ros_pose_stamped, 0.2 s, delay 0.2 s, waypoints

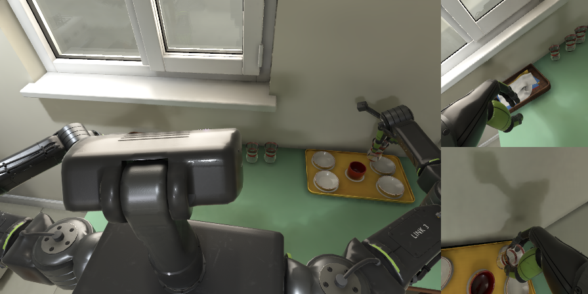R 631 -491 128, 3 5 -100, 78 -62 0, 36, tips 15 20 125, 24 71 126, 6 71 125, -10 43 56, -22 41 51. L 409 317 181, 2 -12 -99, -100 5 -2, 21, tips 15 -29 124, 23 -65 126, 7 -65 125, -10 -40 66, -21 -39 60. Base. Camera -108 -97 819, 68 16 -71, 17 -98 -5
right_pose: {position: {x: 0.6309, y: -0.4911, z: 0.1282}, orientation: {x: -0.900, y: -0.436, z: -0.027, w: 0.015}}
right_gripper: {position: 0.0361}
right_thumb: {thumb_x: 0.0151, thumb_y: 0.0197, thumb_z: 0.1245}
right_index: {index_x: 0.0235, index_y: 0.0706, index_z: 0.1256}
right_middle: {middle_x: 0.0064, middle_y: 0.0710, middle_z: 0.1253}
right_ring: {ring_x: -0.0100, ring_y: 0.0430, ring_z: 0.0558}
right_little: {little_x: -0.0218, little_y: 0.0409, little_z: 0.0511}
left_pose: {position: {x: 0.4091, y: 0.3166, z: 0.1805}, orientation: {x: 0.686, y: -0.725, z: 0.050, w: 0.037}}
left_gripper: {position: 0.0209}
left_thumb: {thumb_x: 0.0151, thumb_y: -0.0288, thumb_z: 0.1242}
left_index: {index_x: 0.0235, index_y: -0.0648, index_z: 0.1256}
left_middle: {middle_x: 0.0067, middle_y: -0.0645, middle_z: 0.1252}
left_ring: {ring_x: -0.0099, ring_y: -0.0400, ring_z: 0.0662}
left_little: {little_x: -0.0214, little_y: -0.0391, little_z: 0.0596}
base: {forward: 0.0000, left: 0.0000, turn_left: 0.000}

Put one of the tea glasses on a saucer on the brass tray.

right_pose: {position: {x: 0.6411, y: -0.5380, z: 0.1140}, orientation: {x: -0.896, y: -0.443, z: -0.025, w: 0.015}}
right_gripper: {position: 0.0217}
right_thumb: {thumb_x: 0.0160, thumb_y: 0.0322, thumb_z: 0.1226}
right_index: {index_x: 0.0227, index_y: 0.0642, index_z: 0.1244}
right_middle: {middle_x: 0.0062, middle_y: 0.0644, middle_z: 0.1235}
right_ring: {ring_x: -0.0101, ring_y: 0.0432, ring_z: 0.0556}
right_little: {little_x: -0.0210, little_y: 0.0400, little_z: 0.0519}
left_pose: {position: {x: 0.4092, y: 0.3177, z: 0.1801}, orientation: {x: 0.685, y: -0.726, z: 0.052, w: 0.039}}
left_gripper: {position: 0.0206}
left_thumb: {thumb_x: 0.0150, thumb_y: -0.0282, thumb_z: 0.1243}
left_index: {index_x: 0.0232, index_y: -0.0654, index_z: 0.1257}
left_middle: {middle_x: 0.0068, middle_y: -0.0646, middle_z: 0.1255}
left_ring: {ring_x: -0.0100, ring_y: -0.0409, ring_z: 0.0657}
left_little: {little_x: -0.0210, little_y: -0.0391, little_z: 0.0594}
base: {forward: -0.0003, left: 0.0005, turn_left: 0.000}
